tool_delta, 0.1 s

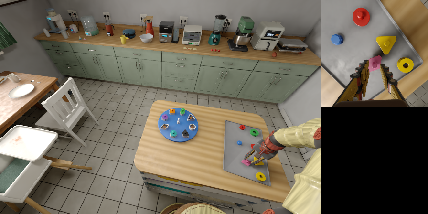R 573 851 305, 0 100 0, 55 0 -84, 30. Base. Camera 916, 0 75 66, 100 0 0

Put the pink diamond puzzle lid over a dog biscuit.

R500500503 B500500500
